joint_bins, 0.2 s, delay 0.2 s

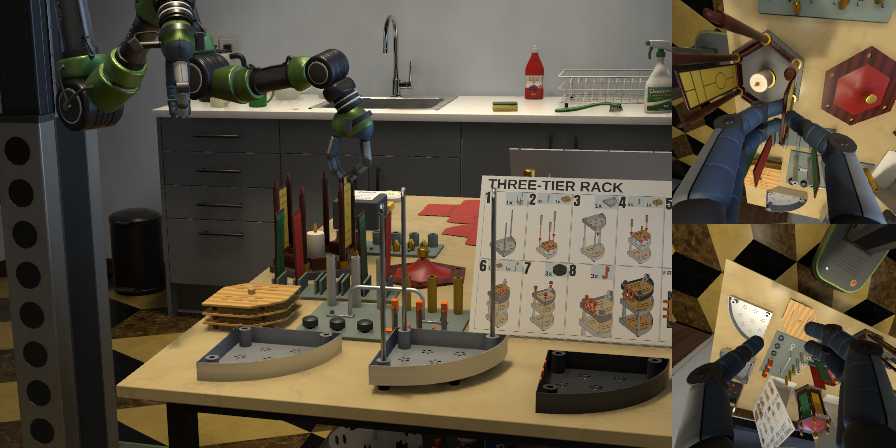R joints 22 3 137 -25 -104 -155, 402 -399 416, 0 0 -100, -49 87 0, 45, tips 0 -31 145, 12 31 147, -12 31 147. L joints -17 11 90 -10 -71 -162, 555 93 214, -14 0 -99, 99 1 -14, 0, tips 0 8 144, 12 -7 146, -12 -7 146. Torso joints 836. Base. Camera 1208 -2120 639, -29 93 -22, 96 29 -2

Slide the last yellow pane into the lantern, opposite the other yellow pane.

128 128 128 128 128 128 91 128 128 128 128 128 128 128 128 128 128 128 127 128 130 128 0 128 128 128 128 128 128 128 128 128 128 128 128 128
